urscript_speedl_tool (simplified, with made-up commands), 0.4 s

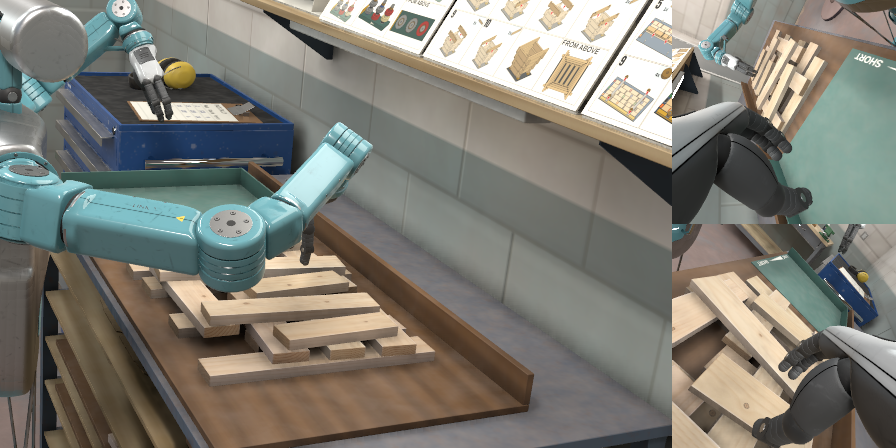R -14 571 1624, 0 100 0, -46 0 89, 62, tips 15 10 124, 21 88 126, 4 88 125. L -332 480 2163, 31 94 14, -43 0 90, 46, tips 16 -17 124, 21 -78 125, 4 -79 125. Base. Camera 696, 3 31 95, 100 -10 0

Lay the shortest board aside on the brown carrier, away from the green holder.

right: speedl(in_tool([-0.021, 0.016, 0.035, 0.00, 0.01, -0.08]), a=5)
right: rq_move(76)
right: set_thumb([-0.002, -0.044, 0.002])
right: set_index([0.000, 0.023, -0.002])
right: set_middle([0.000, 0.012, 0.000])
left: speedl(in_tool([0.004, 0.001, 0.001, 0.00, 0.00, 0.00]), a=5)
left: rq_move(166)
left: set_thumb([-0.002, 0.024, 0.004])
left: set_index([0.000, -0.012, 0.002])
left: set_middle([0.000, 0.000, 0.002])
set_base([0.000, 0.000, 0.000])
